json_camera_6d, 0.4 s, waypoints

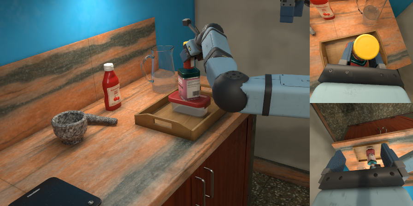R 440 -282 1107, 6 91 41, -58 37 -73, 94. L 134 -184 1337, -37 31 87, 85 -26 46, 42. Camera 647, -6 -91 -41
{"right": {"position": [0.440, -0.282, 1.107], "rotation": [0.813, 0.195, -0.549, -0.579, 0.370, -0.726], "gripper": 0.094}, "left": {"position": [0.134, -0.184, 1.337], "rotation": [-0.371, -0.914, 0.162, 0.850, -0.264, 0.456], "gripper": 0.042}}

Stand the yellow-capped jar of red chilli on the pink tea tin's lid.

{"right": {"position": [0.440, -0.282, 1.107], "rotation": [0.813, 0.195, -0.549, -0.579, 0.370, -0.726], "gripper": 0.094}, "left": {"position": [0.135, -0.176, 1.341], "rotation": [-0.370, -0.915, 0.160, 0.850, -0.264, 0.456], "gripper": 0.027}}
